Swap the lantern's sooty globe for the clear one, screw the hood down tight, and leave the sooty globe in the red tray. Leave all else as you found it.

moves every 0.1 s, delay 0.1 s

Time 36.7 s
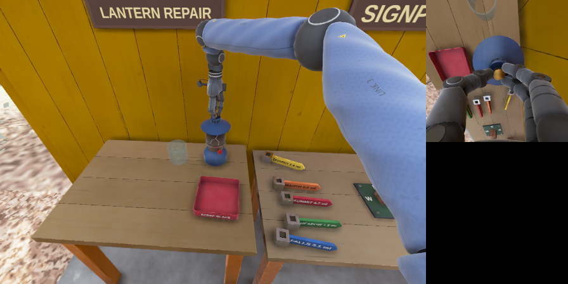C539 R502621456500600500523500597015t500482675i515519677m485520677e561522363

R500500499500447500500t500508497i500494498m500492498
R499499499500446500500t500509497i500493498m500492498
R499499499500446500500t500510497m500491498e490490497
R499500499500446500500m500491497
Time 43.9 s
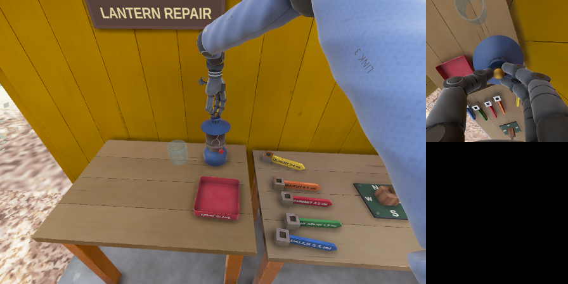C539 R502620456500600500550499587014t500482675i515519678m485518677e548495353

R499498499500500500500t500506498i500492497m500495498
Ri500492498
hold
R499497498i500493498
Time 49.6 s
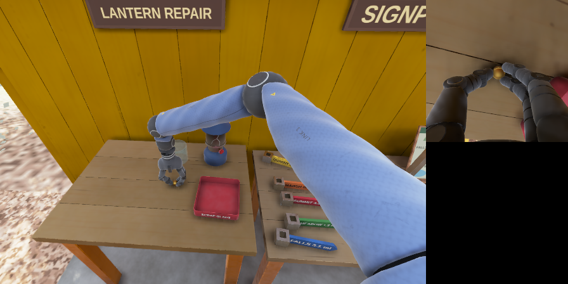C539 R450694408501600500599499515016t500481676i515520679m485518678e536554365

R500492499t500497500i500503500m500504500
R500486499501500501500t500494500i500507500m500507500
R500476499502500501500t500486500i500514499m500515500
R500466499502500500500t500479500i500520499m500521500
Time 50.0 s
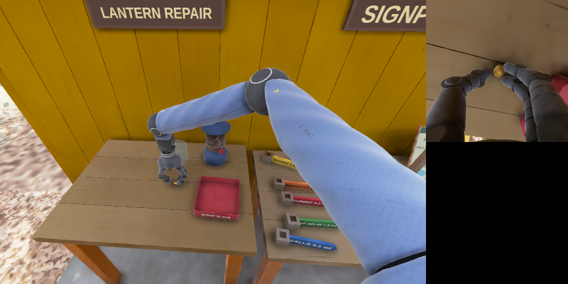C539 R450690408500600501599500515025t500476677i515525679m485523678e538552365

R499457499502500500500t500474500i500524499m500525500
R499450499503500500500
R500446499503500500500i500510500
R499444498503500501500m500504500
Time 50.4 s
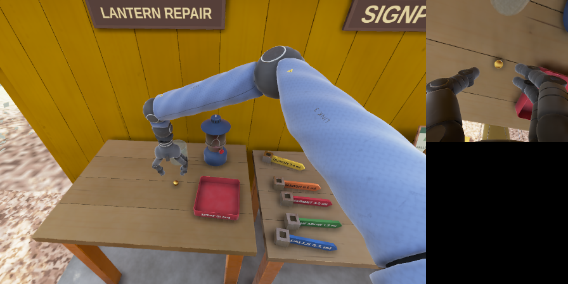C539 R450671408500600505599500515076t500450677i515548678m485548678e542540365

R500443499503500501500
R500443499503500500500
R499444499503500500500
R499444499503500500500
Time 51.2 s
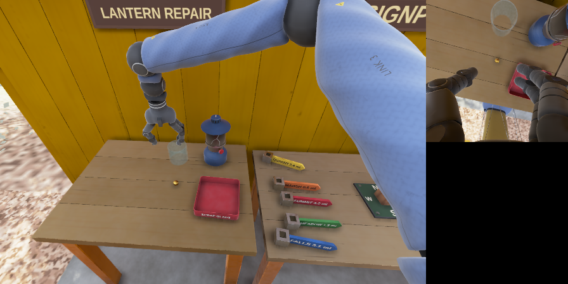C539 R451624409498599516599500515080t500448677i515550678m485550678e551508359

R524459521504500501500e521476491
R531469527504500501500
R537482532504500500500
R540491535504500500500
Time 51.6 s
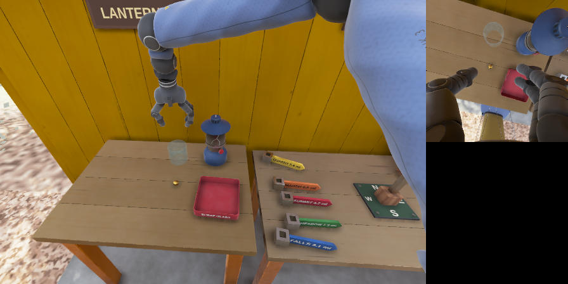C539 R462608419496597522599501515080t500448677i515550678m485550678e560497355

R540497536504500500500
R540499536504500500500
R540500535504500500500
R540500534504500501500
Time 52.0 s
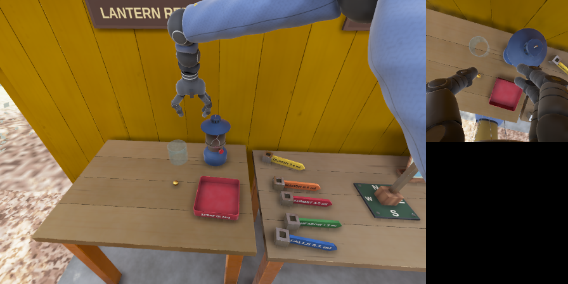C539 R480607435496596527599500515080t500448677i515550678m485550678e572497354

R540500534504500501500
R539502534504500500500
R533508530504500500500
R525514522
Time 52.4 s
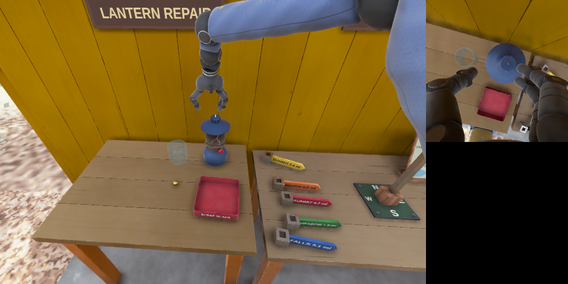C539 R497608451495595532599500515080t500448677i515550678m485550678e582500354

R514519512502500500500
R505519504
R500511500
R499502499
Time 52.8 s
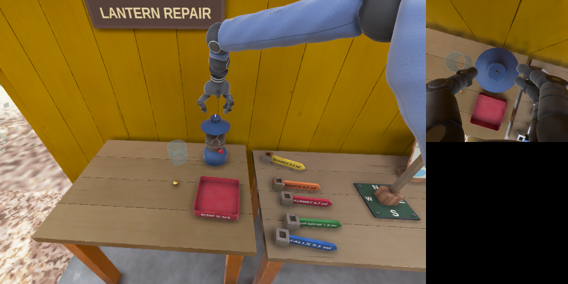C539 R502616456494594533599500515080t500448677i515550678m485550678e586506356

hold
hold
hold
R500507499t500504500i500496500m500496500
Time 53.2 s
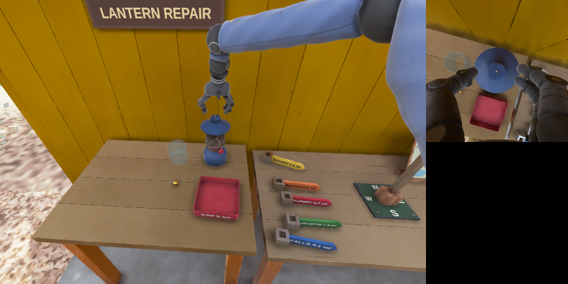C539 R502616456494594534599500515080t500448677i515550678m485550678e586506356

R500515499t500512500i500488500m500488500
R500520500t500512500i500488500m500488500
R499519500t500512500i500488500m500488500
R499515499t500512500i500488500m500488500
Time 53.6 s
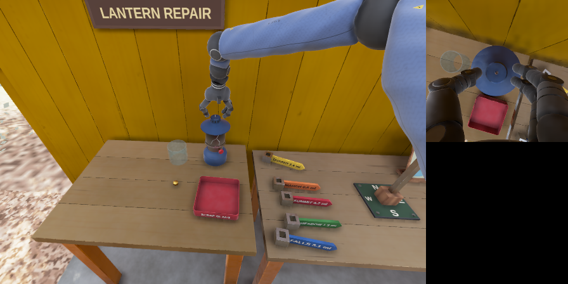C539 R503623456494594534599500515059t500459677i515540678m485540678e586509357

R499511498t500508500i500493500m500493500
R499506498t500505499i500496499
Rt500511497i500493498m500494498e495502502
Rt500518494i500486496m500488496
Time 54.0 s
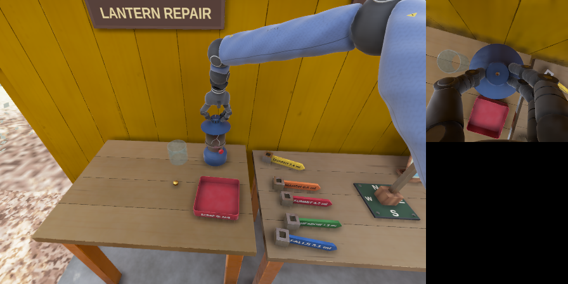C539 R503627456494594534599501515044t500466677i515533678m485532678e586512358

Rt500519494i500486496m500487496
Rt500521493i500483495m500484496
Ri500483496
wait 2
R499493499
R499485499
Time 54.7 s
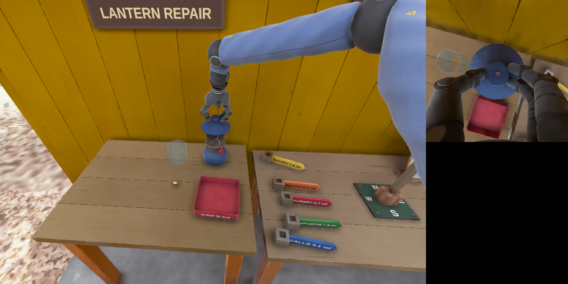C539 R503627456494594534599500515041t500467676i515531677m485531677e586512358

R499473499
R499465498500500499500
R495456495
R488455490
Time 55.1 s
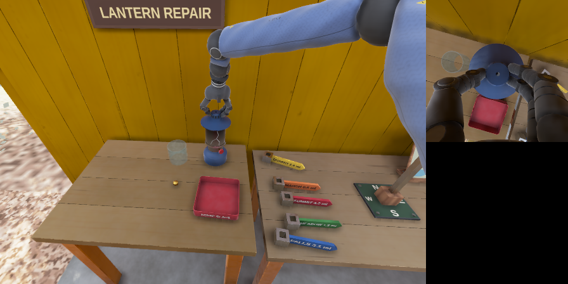C539 R503618456495594534599500515042t500467676i515531678m485531677e586506356

R475466481
R463481473
R457492469
R456497467
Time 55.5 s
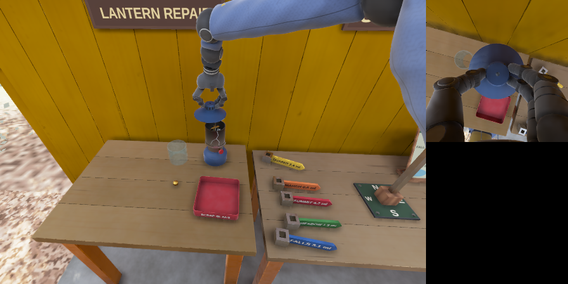C539 R494605449495594534599500515042t500467676i515532678m485531677e581498354

R457498467
R457498467
R456498467
R457498467
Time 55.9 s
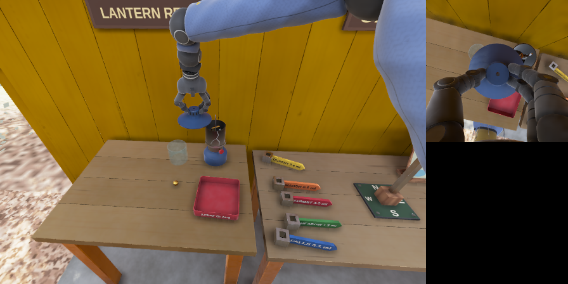C539 R476605435495594534599499515042t500467676i515532678m485531677e572496354

R456498466e470497500
R456498467e468497499
R456498466
R457499466
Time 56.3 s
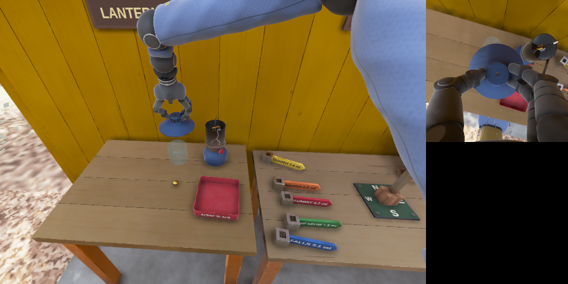C539 R458604421495594534599499515042t500467676i515532678m485531677e560494353

R457498467
R457498468
R456498467
R457500467
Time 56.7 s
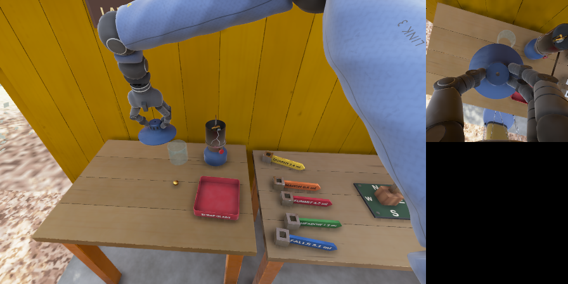C539 R440604407495594534599499515042t500467676i515532678m485531677e545493352

R458505467
R460512469
R466525474
R474536479
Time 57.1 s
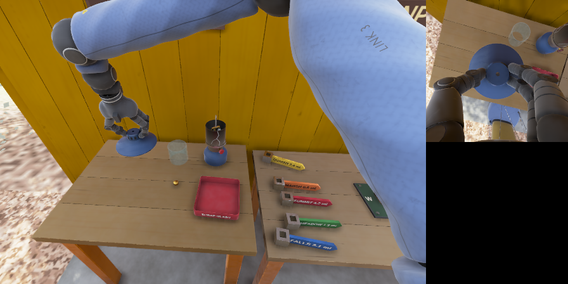C539 R422607394496594533599499515042t500467676i515532678m485531677e530495350

R486545487
R494549494
R499551498e492530509
R501551499
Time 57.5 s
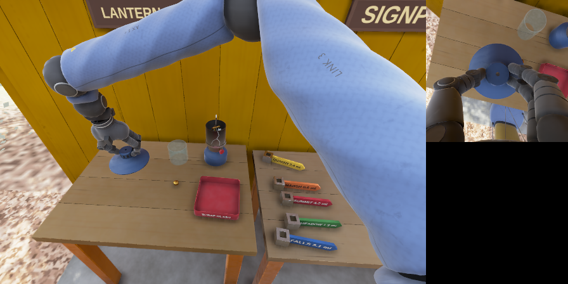C539 R415626388496594533599499515042t500467676i515532678m485531677e520506353

R501550498
R500551498
R501551499
R501551499
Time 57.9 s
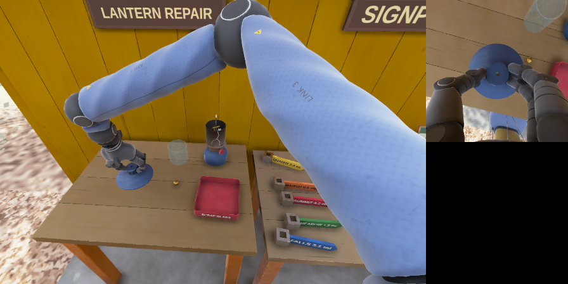C539 R415649388496594533599499515042t500467676i515532678m485531677e516520356

R501549498
R501546498
R501540498e503544507
R501532499e511552509
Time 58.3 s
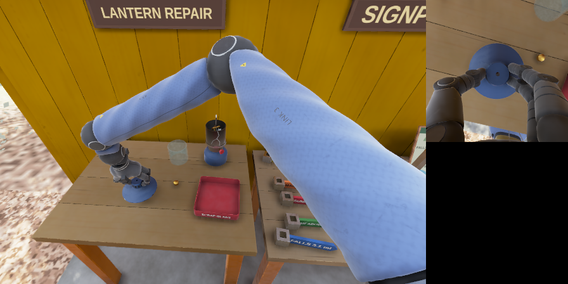C539 R415671388496594533599499515042t500467676i515532678m485531677e513535357

R502524499e511546507
R501516499e509536505
R500507498e506522503
hold
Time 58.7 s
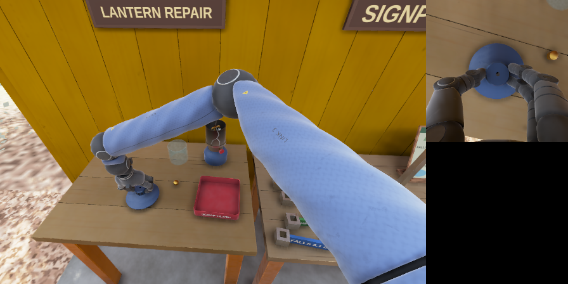C539 R415683388495594533599500515042t500467676i515532678m485531677e516553360

hold
hold
hold
hold
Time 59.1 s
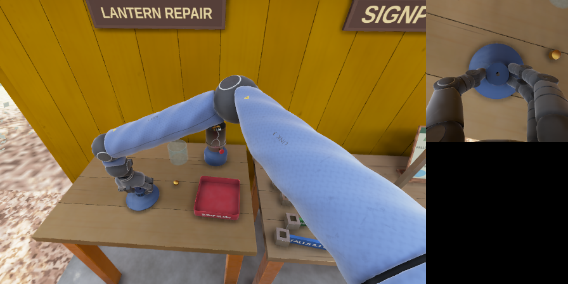C539 R415683388495594533599500515042t500467676i515532678m485531677e517555360

R502498500
R502497500
hold
hold
hold
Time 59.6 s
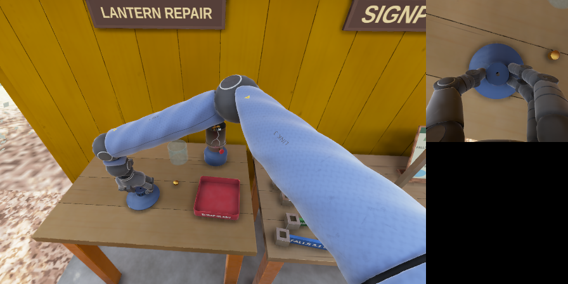C539 R415683388495594533599500515042t500467676i515532678m485531677e517555361

R501499499
R501501499
R501502499
R500503499
R500502499
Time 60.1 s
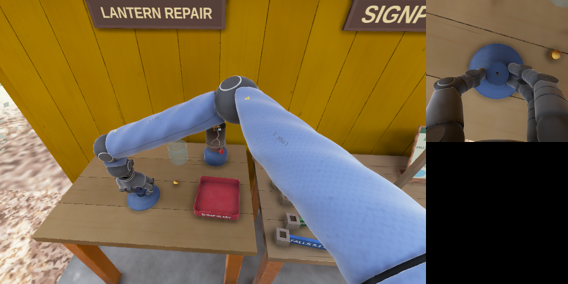C539 R415685388495594533599500515042t500467676i515532678m485531677e517556361

R500502499
R500498499
hold
hold
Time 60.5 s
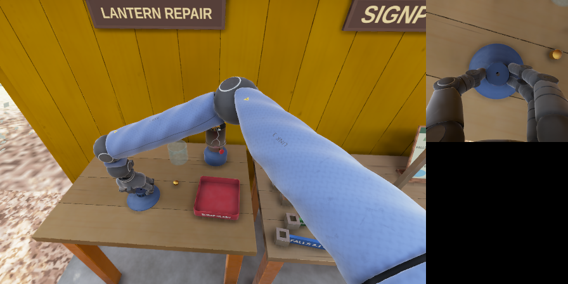C539 R415685388495594533599500515041t500467676i515532678m485531677e517556361

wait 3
Rt500510498i500491498m500492498
Rt500500499i500499500m500499500
R500497499t500499500i500501500m500501500
R500496499t500498500i500503500m500503500
R500491499501500500500t500497500i500504500m500504500
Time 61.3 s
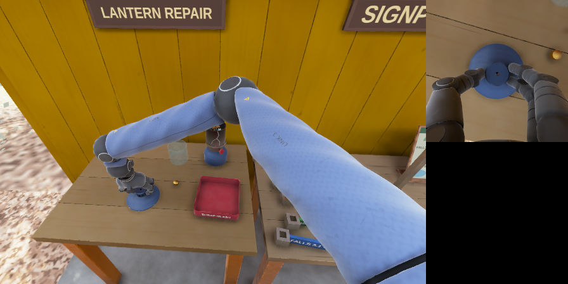C539 R415685388495594533599500515045t500465676i515533678m485532678e517556361

R501483499502500500500t500492500i500509500m500509500
R501474499502500500500t500484500i500516500m500516500
R500467499503500500500t500478500i500522500m500523500
R500457499504500501500t500474500i500526500m500526500
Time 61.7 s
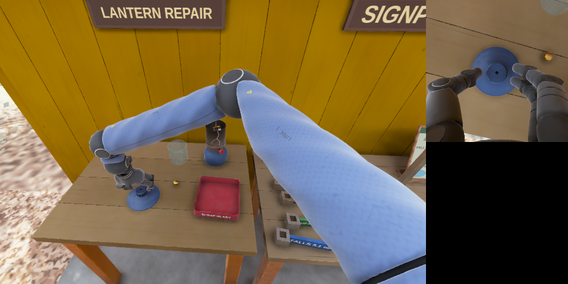C539 R415677388495593536599499515068t500454676i515545678m485544678e518552361

R500451498504500501500t500474501i500527500m500528500
R501448499504500501500i500520500m500520500
R503448500505500500500t500487500
R512452505505500500500i500504499
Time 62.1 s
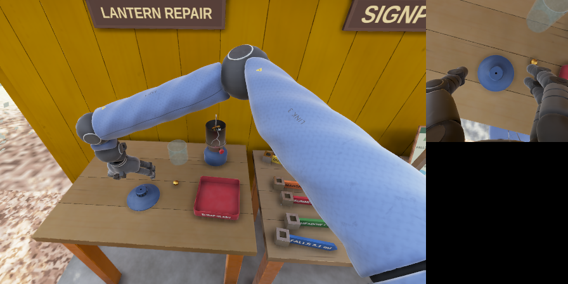C539 R416656388493591542599500515126t500425677i515574679m485574678e521538361

R524459511505500500500
R535471517505500501500t500500499
R542482520506500501500t500501500
R546489522506500501500
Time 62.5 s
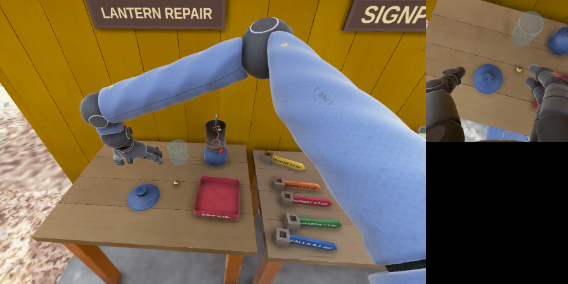C539 R427641394492587549599500515132t500422677i515576678m485576678e531526361

R546491522505500500500
R546492522504500500500
R545493522504500501500
R546493523505500501500
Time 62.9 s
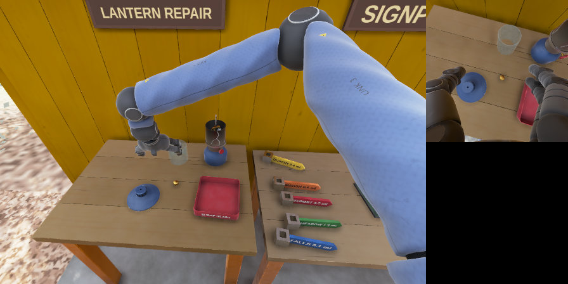C539 R446638404491583555599500516132t500422677i515576678m485576678e550522363

R546492523505500500500
R545491523505500500500e545496497
R545492522505500500500e545495495
R545493522505500501500
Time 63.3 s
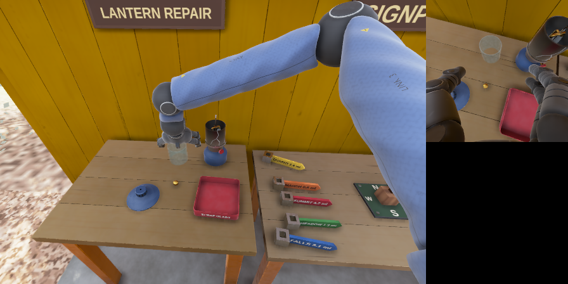C539 R466635415491579561599500516132t500422677i515576678m485576678e570520363

R544493522505500501500
R545493522504501501500
R544492522504500500500
R542492522505500500500
